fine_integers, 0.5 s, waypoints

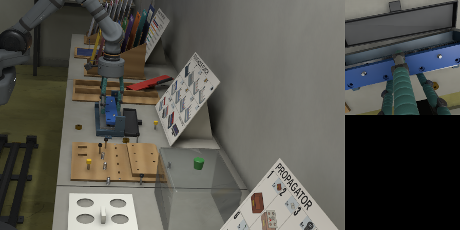R 518 81 53, 0 1 -100, 50 -86 -1, 65. Base. Camera 394 -1759 742, 19 92 -35, 98 -16 12
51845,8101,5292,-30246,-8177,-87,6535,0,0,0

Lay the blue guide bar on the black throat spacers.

51847,8116,4433,-30278,-8110,-68,7554,0,1,1
